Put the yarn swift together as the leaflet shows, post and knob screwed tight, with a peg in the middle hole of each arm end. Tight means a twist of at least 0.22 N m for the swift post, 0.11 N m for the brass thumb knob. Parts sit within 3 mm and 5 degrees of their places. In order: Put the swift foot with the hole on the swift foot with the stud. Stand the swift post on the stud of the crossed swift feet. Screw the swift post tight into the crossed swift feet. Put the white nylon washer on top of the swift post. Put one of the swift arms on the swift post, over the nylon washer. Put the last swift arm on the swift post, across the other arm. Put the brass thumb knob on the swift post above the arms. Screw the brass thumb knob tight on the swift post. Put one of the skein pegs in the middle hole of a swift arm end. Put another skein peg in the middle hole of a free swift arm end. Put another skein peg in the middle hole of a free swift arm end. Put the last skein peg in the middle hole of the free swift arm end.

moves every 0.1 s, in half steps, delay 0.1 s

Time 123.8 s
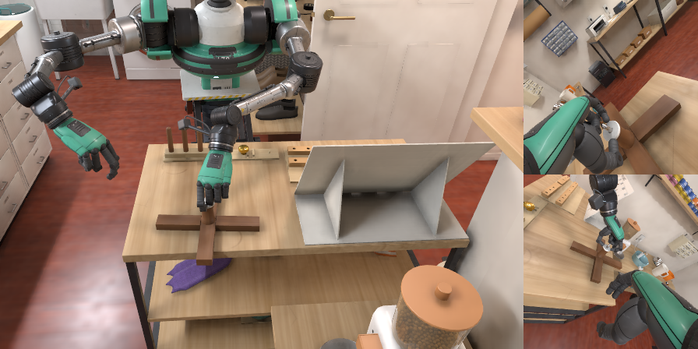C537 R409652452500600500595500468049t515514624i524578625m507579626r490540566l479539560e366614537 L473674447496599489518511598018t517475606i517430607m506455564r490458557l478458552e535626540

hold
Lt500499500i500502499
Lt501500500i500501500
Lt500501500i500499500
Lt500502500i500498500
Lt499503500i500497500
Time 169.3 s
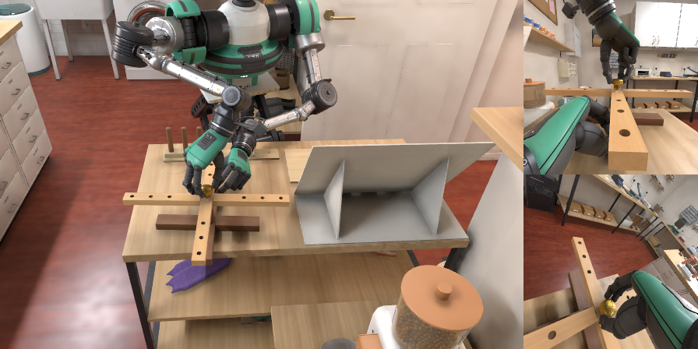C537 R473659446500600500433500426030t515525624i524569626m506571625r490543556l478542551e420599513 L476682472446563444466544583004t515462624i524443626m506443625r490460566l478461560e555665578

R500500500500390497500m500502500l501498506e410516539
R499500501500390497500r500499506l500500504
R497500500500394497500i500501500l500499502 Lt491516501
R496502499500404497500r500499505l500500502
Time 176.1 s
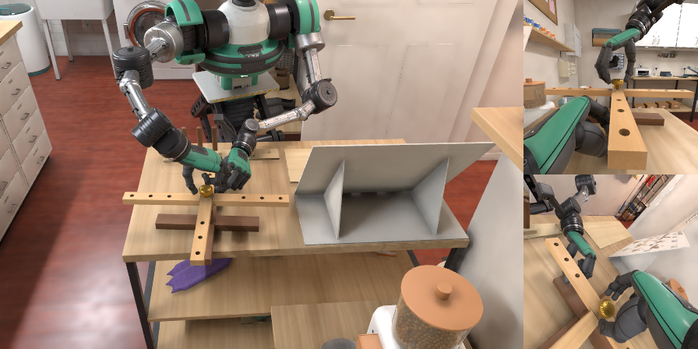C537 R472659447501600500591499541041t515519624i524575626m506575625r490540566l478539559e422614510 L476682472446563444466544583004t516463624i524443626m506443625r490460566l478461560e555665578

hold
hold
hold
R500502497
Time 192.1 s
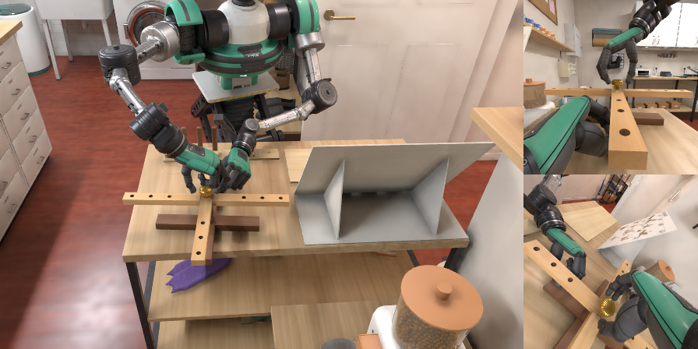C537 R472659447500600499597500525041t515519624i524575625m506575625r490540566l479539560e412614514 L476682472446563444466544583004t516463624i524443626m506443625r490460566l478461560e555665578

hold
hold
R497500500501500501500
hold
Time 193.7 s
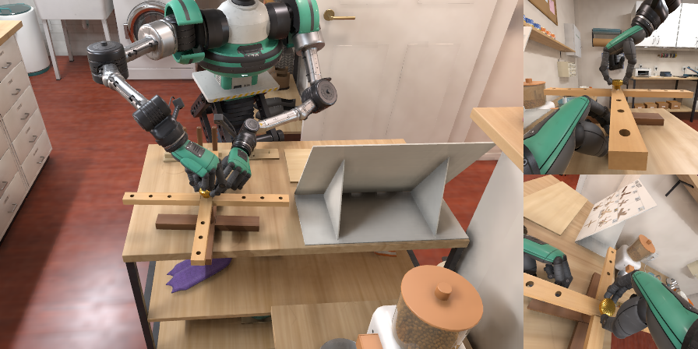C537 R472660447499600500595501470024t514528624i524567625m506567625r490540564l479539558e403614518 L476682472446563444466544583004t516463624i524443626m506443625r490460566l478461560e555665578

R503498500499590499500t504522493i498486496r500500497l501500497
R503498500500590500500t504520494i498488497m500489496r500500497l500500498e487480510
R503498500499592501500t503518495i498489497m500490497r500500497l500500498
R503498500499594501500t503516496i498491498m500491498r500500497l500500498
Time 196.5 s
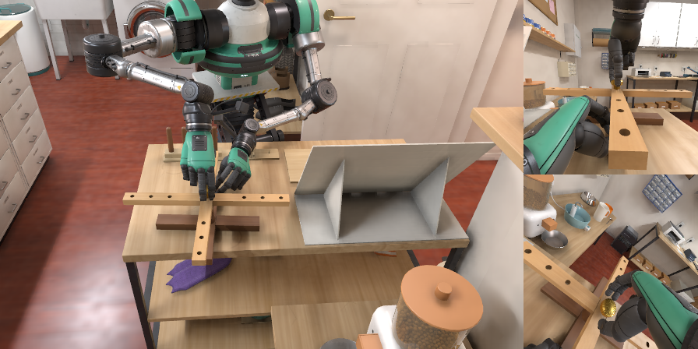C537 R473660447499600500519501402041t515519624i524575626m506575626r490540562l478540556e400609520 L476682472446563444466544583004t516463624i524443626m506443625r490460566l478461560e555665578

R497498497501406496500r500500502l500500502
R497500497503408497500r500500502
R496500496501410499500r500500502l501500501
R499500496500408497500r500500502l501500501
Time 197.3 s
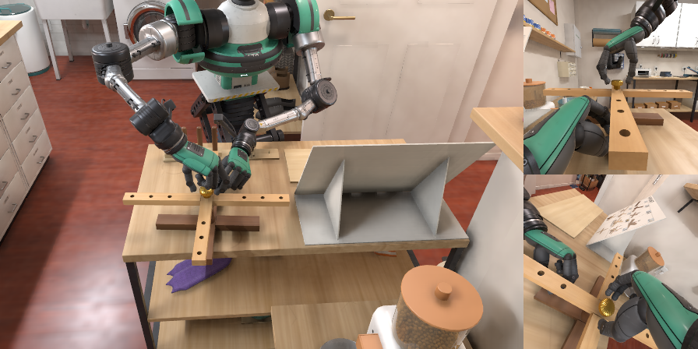C537 R472660447500600500599500515041t515519624i524575626m507575625r490540566l479539559e412614514 L476682472446563444466544583004t516463624i524443626m506443625r490460566l478461560e555665578

R500500500501440499500
R500502500501476501500 Lt493513502
hold
R499500499
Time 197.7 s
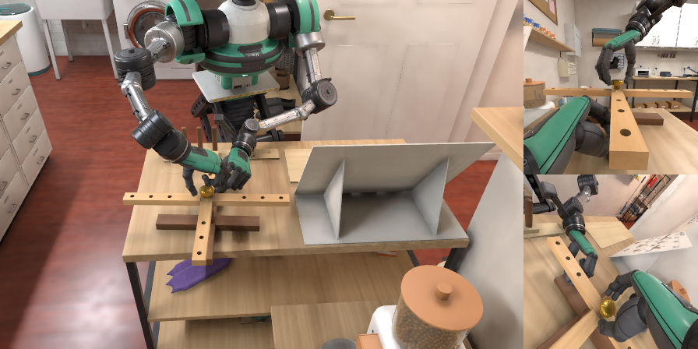C537 R472660447500600500591500542041t515519624i524575626m507575625r490540566l478539560e422615510 L476682472446563444466544583004t516463624i524443626m506443625r490460566l478461560e555665578

hold
Rt500503500i500496500m500498500
R500500500500502500500t500505500i500494500m500493500
R499500499500504500500t500505500i500494500m500490500
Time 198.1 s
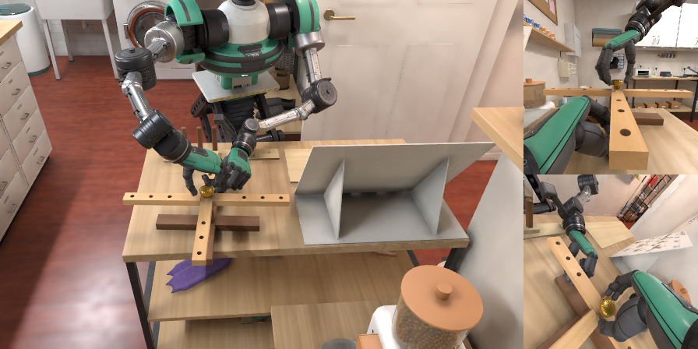C537 R472660447500600500591500541038t515520625i524573626m506574625r490540566l478539560e423615510 L476682472446563444466544583005t516463624i524443626m506443625r490460566l478461560e555665578

R500502497500508500500t500505500i500493500m500495500
R501502499500510500500t500505500m500501500
R499502499500512500500t500505500m500502500
R499500499500520500500t501506499i499496499m500496499r500500499
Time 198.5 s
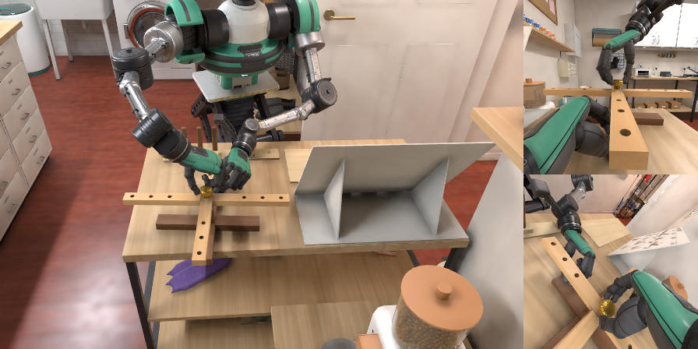C537 R472660447500600500594500534027t515526625i524567626m507570625r490540566l478539560e419615511 L476682472446563444466544583005t516463624i524443626m506443625r490460566l478461560e555665578

R500500500500552500500t502513496i498492497m499491497r500500497l501501498e433492521
R500500500501586501500t502517495i498490497m499489497
R499500501500598500500t501513496i499492497m500494498r500500497l501501497
R500500500497598500500t502515496i499491498m500493498r500500497
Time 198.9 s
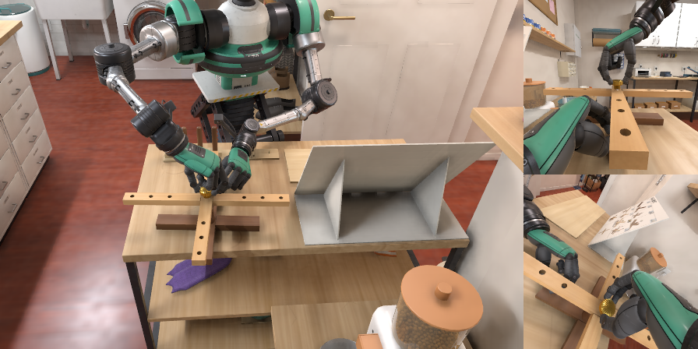C537 R472660447499600501599501490024t515527624i524566625m506567625r490540564l479540558e408614515 L476682472446563444466544583004t516463624i524443626m506443625r490460566l478461560e555665578

R500500500497594500500t502517495i498490497m500492497l500500498
R500498500500592500500i498490497r500500497l500500498e466484523 Lt492512502
R501500499500590500500t502516495l500500498
R501500499499590501500r500501497l500501498
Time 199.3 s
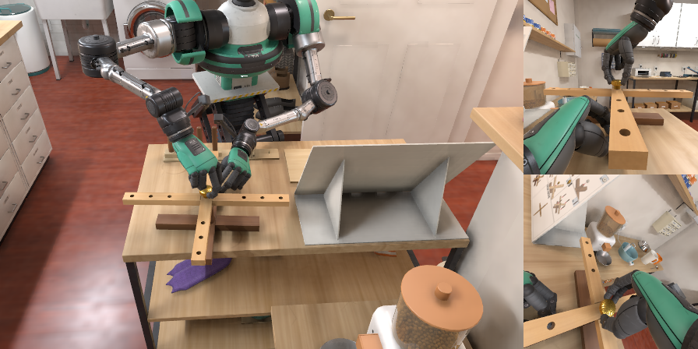C537 R472660447500600501570501428024t514527624i524565625m506567625r490540560l479540555e396611523 L476682472446563444466544583004t516462624i524443626m506443625r490460566l478461560e555665578

R501498499499594501500i499491498r500501497l500501498
R501498499499600501500e535480478
R503498497500604503500t503517495i498490497r500501498l500501498
R503498497500606503500
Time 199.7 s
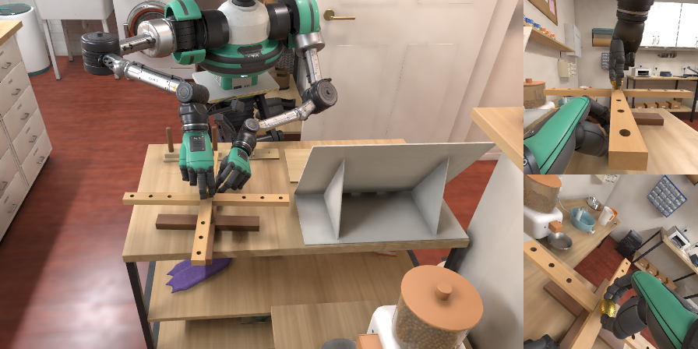C537 R473660447501600501495501400024t514527624i524565625m506567625r490541557l478541552e402607519 L476682472446563444466544583005t516463625i524443626m506443625r490460566l478461560e555665578

R503498497500606503500e587486459
R503498497499606504500t503516495i499491497r500501499
R503498497499608504500
R501498496500608503500
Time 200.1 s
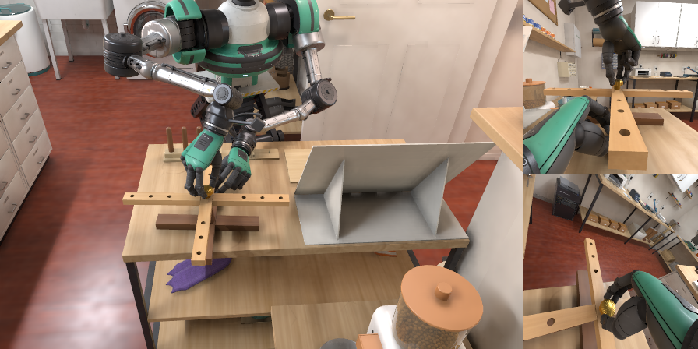C537 R473660447501600499432500426024t514527624i524565625m506567625r490542556l478542551e415606513 L476682472446563444466544583004t516463624i524443626m506443625r490460566l478461560e555665578

R503498497501600501500t504518495i498491497e601506481
R501496499501562501500
Rt505519494i498490497m500491497 Lt493513501
R501498499501504501500
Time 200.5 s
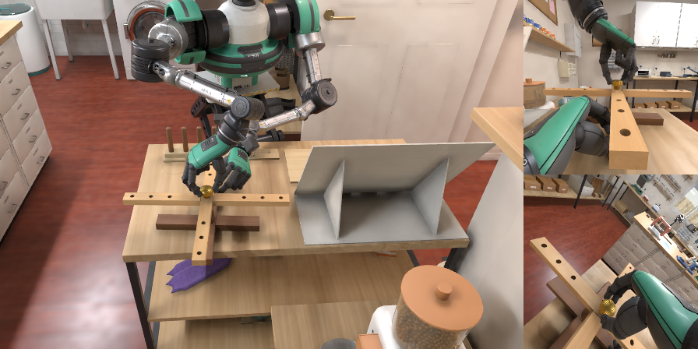C537 R473660446500600500403500475024t514527624i524565625m506567625r490542556l478542551e433607509 L476682472446563444466544583004t516463624i524443626m506443625r490460566l478461560e555665578

hold
hold
R503498497500496500500t502514496i499492498m500493498 Lt493512502
R503498497500486500500t501505499i500497499m500497499
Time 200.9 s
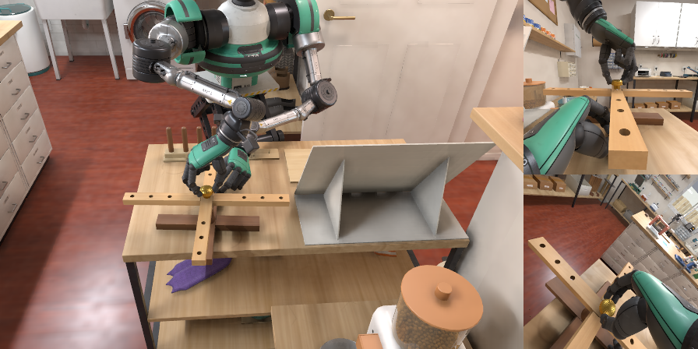C537 R473660446500600500403500475023t514528624i524565625m506567625r490542556l478542551e434608509 L476682472446563444466544583005t516463624i524443626m506443625r490460566l478461560e555665578

R501498499500448500500t500499500i500501500m500501500
R501498499501412499500t500499500m500501500
R500500500501394499500t500498500i500502500m500502500e403488523
R501500501501390499500t500498500i500502500m500502500
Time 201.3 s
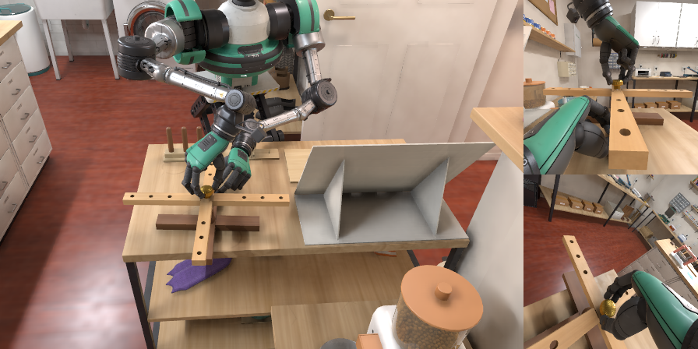C537 R473660446500600500425500434027t514526624i524567625m506569625r490542556l478542551e424607510 L476682472446563444466544583005t516463624i524443626m506443625r490460566l478461560e555665578

R500502503501392499500t500494500i500507500m500505500r500499501l500499501
R499500501500392497500m500505500r500497503l500500503 Lt492511502
R497500500500390497500r500498506l501498505e422514541
R496502501501392499500i500502500l500499503
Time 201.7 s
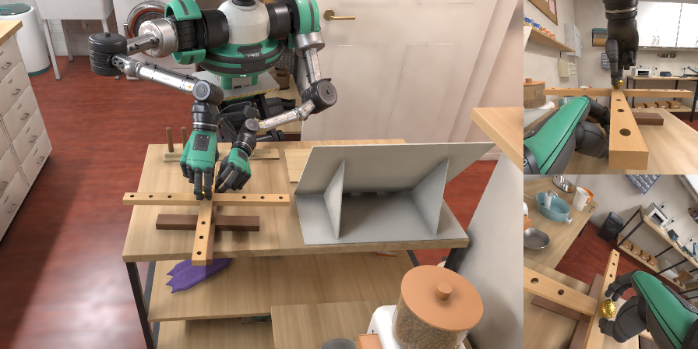C537 R473660447500600500497500400038t514520624i524573625m506574625r490540558l478541553e404608517 L476682472446563444466544583005t516463624i524443626m506443625r490460566l478461560e555665578

R497502500501400499500r500500503l501498504
R497500497500406497500r500500502
R497500497501410496500r500500502l501499503e494508503
R497500497501412496500r500500502 Le499500501
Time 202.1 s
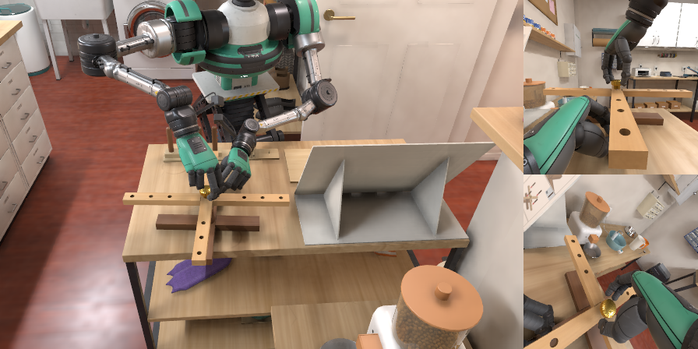C537 R473660447499600500571501430040t514519624i524574625m506575625r490540563l479539558e396611523 L476682472446563444466544583004t516463624i524443626m506443625r490460566l478461560e555666578

R499500496500410497500r500500502
R497500497501402499500r500500502l500500501e550524468
R497504500501396499500
R501502499503396497500 Lt493511502
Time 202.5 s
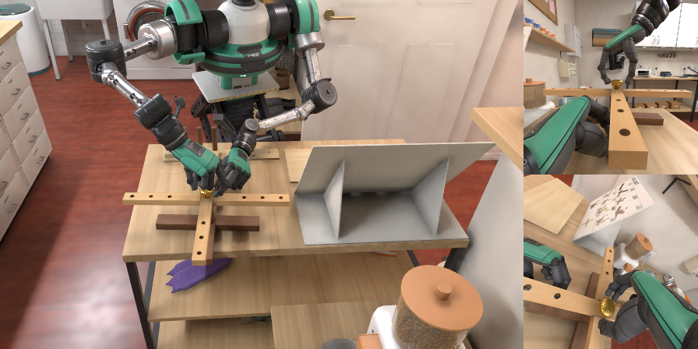C537 R472660447499600499599501485040t514519624i524574625m506575625r490540565l479539559e402613519 L476682472446563444466544583004t516463624i524443626m506443625r490460566l478461560e555665578

R501500499501404499500
R500502500503438500500
R500500500501476501500
hold
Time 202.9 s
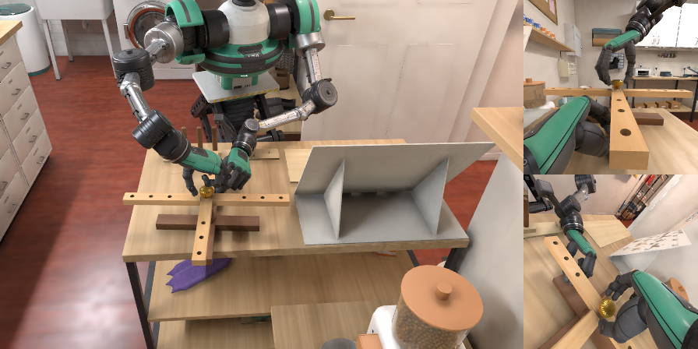C537 R472660447500600500591500541040t514519624i524574625m506575625r490540566l479539560e422615510 L476682472446563444466544583004t516463624i524443626m506443625r490460566l478461560e555665578

Lt492511502
Rt501501500i500498500m501498500
R499502499501502501500t501507500i500495500m501495500
R499500499500504500500t500509500
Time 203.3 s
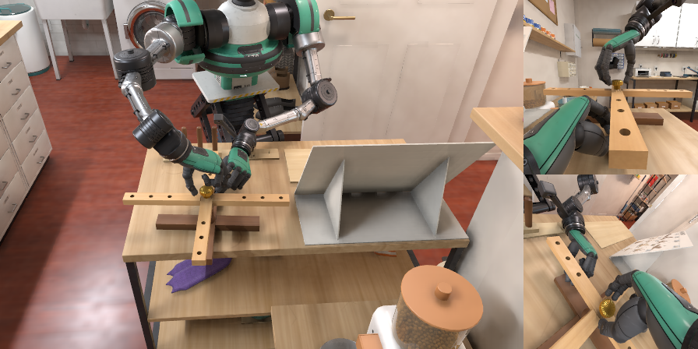C537 R472660447500600500591500541037t515521624i524572625m507573625r490540566l479539560e422615510 L476682472446563444466544583004t516462624i524443626m506443625r490460566l478461560e555665578

R499500499500506500500t500503500i500495500m500495500
R499500499501508499500t500502500i500495500m500495500
R499502499501512499500t500499500i499500500m499500500
R499502499500520500500t501512498i499496499m499495498r500500499l500501499
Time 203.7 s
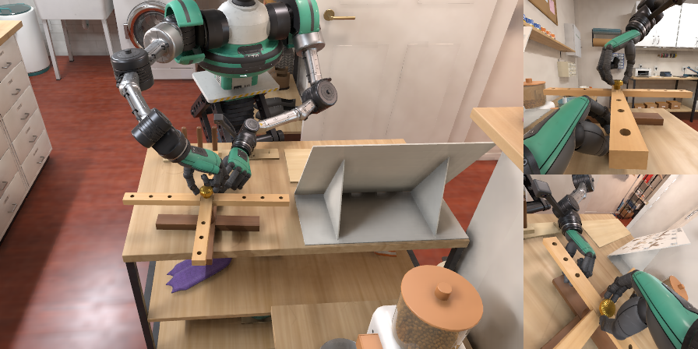C537 R472660447500600500593500536028t515525624i524567625m507569626r490540566l479539560e420615511 L476682472446563444466544583004t516462624i524443626m506443625r490460566l478461560e555665578

R499500499500550503500t502523493i498491497m499490495r500500497l501500497e435494524
R500500500500584503500t503526491i498488496m500487495 Lt493512502
R500500500500598500500i498487496r500500497l501500497
R501500499499600499500t503528489i498485495m500485494r500500497l501500497
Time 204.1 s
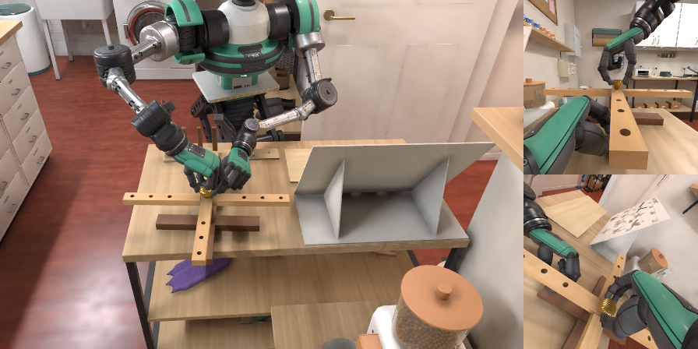C537 R472660447499600500600502491024t515529623i523567625m506568625r490540563l479539557e408615515 L476682472446563444466544583004t516462625i524443626m506443625r490460566l478461560e555665578

R501500499499596499500t503530488i498484495m499484494e445484534
R501500499497592500500t502528489i498485495m499485494r500500497l500500498
R501500499500590500500t502526490i498487496m500486495r500500497l500500498 Lt493513501
R503500497500590500500t502523492i498488497m500487496
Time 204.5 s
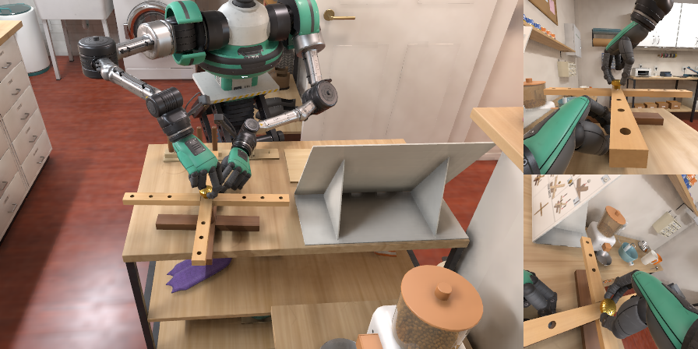C537 R472660447499600500570500428023t515529624i524566625m505568625r491540560l479539554e396612523 L476682472446563444466544583004t516462625i524443626m506443625r490460566l478461560e555666578

R503500497499592501500t501520493i498490497m500489496r499501498l500501498
R503500497499598501500t501519494i499491498e536484477
R501500496501602501500t501517495m500491497
R501500496501604501500t501516495i499492498r500502499l500501499
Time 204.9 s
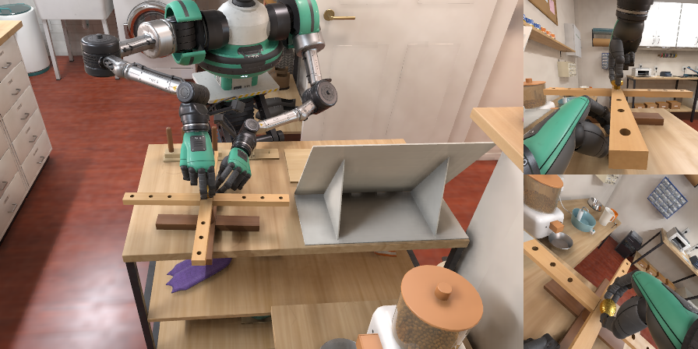C537 R473660447500600500507500400024t515528624i524567625m506568625r490540557l479540552e398610521 L476682472446563444466544583005t516463624i524443626m506443625r490460566l478461560e555665578

R501500496500604503500t501516495i498493498m500492497e584490459
R501498496500604503500l500501499 Lt492512502
R500498497500604503500t501518495m500491497r500502499
R500498497500604503500t502521493i499491497m500490496l500501500e601502473
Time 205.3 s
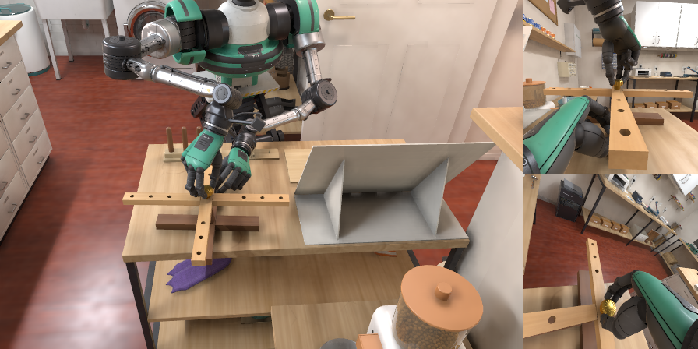C537 R473660446501600500435500424024t514528624i523566625m506568625r490542556l478541551e414608513 L476682472446563444466544583005t516463624i524443626m506443625r490460566l478461560e555665578

R501498499503592503500
R501498501501552501500t503523492i499489497m500487496 Lt492512502
R501498501501516501500
Rt503518495i499491498m499489497
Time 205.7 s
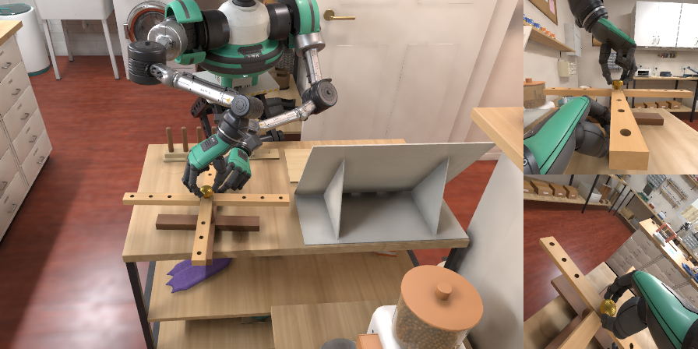C537 R473660446500600499406500467023t514528624i524566625m507568625r490543556l478542551e431609509 L476682472446563444466544583005t516463624i524443626m506443625r490460566l478461560e555665578

Rt502515496i498493498m499490497
Rt502514497m499491497 Lt492511502
Rt502512497i499494499m500492497
R500500500501498499500t501506499i500497500m500496499
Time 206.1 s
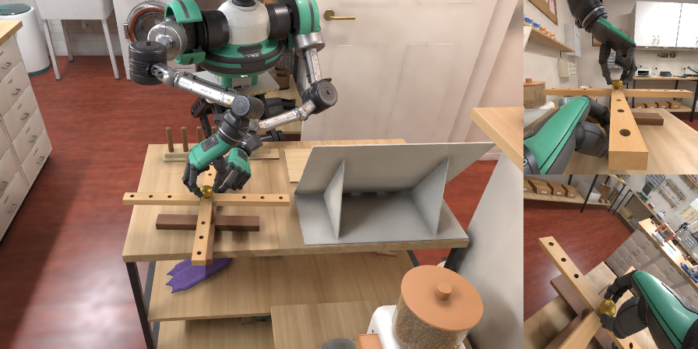C537 R473660446500600500406500467024t514528624i524566625m506568626r490543556l478542551e432609509 L476682472446563444466544583005t516463624i524443626m506443625r490460566l478461560e555665578

R500500500501492499500t500500499i501500500m501500500
R500500500500462500500t500499500i500501500m500501500
R500500500500424500500t499499500i500501500m500502500e428488514
R499502501501402499500t499498500i500502500m500502500
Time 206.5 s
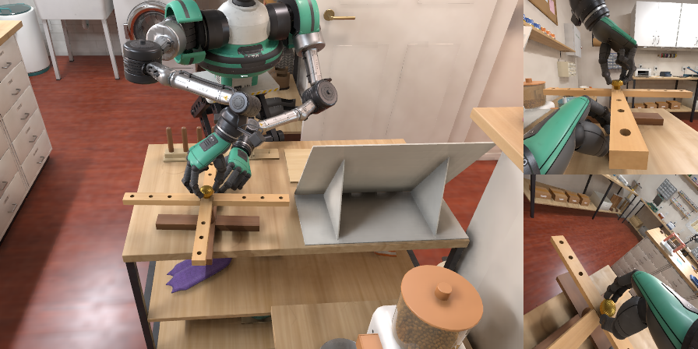C537 R473660446500600500415500448027t515526624i525568625m506570626r490543556l478542551e428609509 L476682472446563444466544583004t516463624i524443626m506443625r490460566l478461560e555665578

R499502501501396499500t499496500i500504500m500503500
R499502501501394499500t500493500i500506500m500505500r500498504l501498502e406502537
R499500501500394497500i499505500m500503499r500499503l500499503
R499500501501394496500r500498507l501498506
